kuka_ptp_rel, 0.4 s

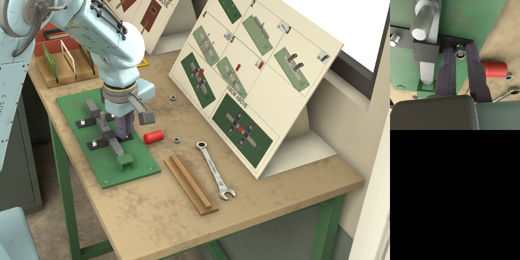R joints 3 18 36 123 -29 51 -85, 407 177 948, 1 0 -100, 91 42 1, 12. Torso joints 460. Camera 111 -741 1667, 36 72 -60, 90 -43 2

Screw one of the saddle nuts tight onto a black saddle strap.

PTP_REL {A1 -5.21, A2 -0.96, A3 -6.06, A4 0.06, A5 3.18, A6 -0.79, A7 24.69}
GRIP(0.0)
